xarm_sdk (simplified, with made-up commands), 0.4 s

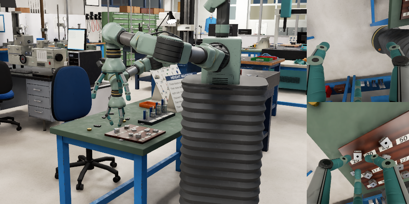R 561 -12 57, 0 0 -100, -98 -22 0, 39, tips 0 -27 147, 24 14 147, -24 14 147. L 424 420 304, 0 0 -100, 0 -100 0, 142, tips 0 82 147, 71 -41 147, -71 -41 147. Base. Camera -39 1744 582, 22 -95 -22, -97 -22 1
right.set_servo_cartesian([561.5, -11.6, 57.4, -179.9, -0.2, -77.5])
right.set_gripper_position(235)
right.move_thumb(0.0, -27.4, 147.1)
right.move_index(24.0, 14.2, 147.1)
right.move_middle(-24.0, 13.9, 146.7)
left.set_servo_cartesian([424.3, 419.9, 303.6, 180.0, 0.1, 0.0])
left.set_gripper_position(850)
left.move_thumb(0.0, 82.0, 146.6)
left.move_index(71.1, -41.0, 146.5)
left.move_middle(-71.1, -41.1, 146.5)
base.move(0.0, 0.0, 0.0)

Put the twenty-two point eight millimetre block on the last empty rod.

right.set_servo_cartesian([568.2, -17.2, 26.9, -180.0, 0.2, -78.0])
right.set_gripper_position(239)
right.move_index(24.9, 13.9, 147.0)
right.move_middle(-23.8, 13.9, 146.6)
left.set_servo_cartesian([424.4, 419.8, 303.7, 180.0, 0.1, 0.0])
base.move(-0.2, -0.1, 0.0)
